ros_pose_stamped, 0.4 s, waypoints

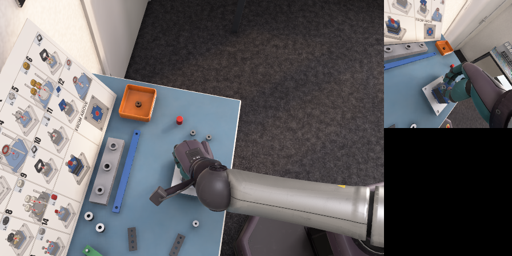R 492 -234 123, -1 1 -100, 9 -100 -1, 16, tips 15 31 125, 24 62 125, 7 62 125, -10 40 65, -22 39 58. Base. Camera 584 14 925, -15 -40 -91, -97 24 6
pose: {position: {x: 0.4921, y: -0.2342, z: 0.1226}, orientation: {x: -0.999, y: -0.043, z: 0.003, w: 0.006}}
gripper: {position: 0.0162}
thumb: {thumb_x: 0.0150, thumb_y: 0.0312, thumb_z: 0.1246}
index: {index_x: 0.0242, index_y: 0.0624, index_z: 0.1254}
middle: {middle_x: 0.0066, middle_y: 0.0623, middle_z: 0.1249}
ring: {ring_x: -0.0099, ring_y: 0.0402, ring_z: 0.0652}
little: {little_x: -0.0217, little_y: 0.0393, little_z: 0.0576}
base: {forward: 0.0000, left: 0.0000, turn_left: 0.000}

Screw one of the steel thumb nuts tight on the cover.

pose: {position: {x: 0.4923, y: -0.2322, z: 0.1226}, orientation: {x: -0.915, y: -0.404, z: 0.003, w: 0.000}}
gripper: {position: 0.0160}
thumb: {thumb_x: 0.0150, thumb_y: 0.0304, thumb_z: 0.1247}
index: {index_x: 0.0243, index_y: 0.0629, index_z: 0.1255}
middle: {middle_x: 0.0066, middle_y: 0.0620, middle_z: 0.1249}
ring: {ring_x: -0.0099, ring_y: 0.0403, ring_z: 0.0655}
little: {little_x: -0.0207, little_y: 0.0393, little_z: 0.0592}
base: {forward: -0.0001, left: 0.0001, turn_left: 0.000}
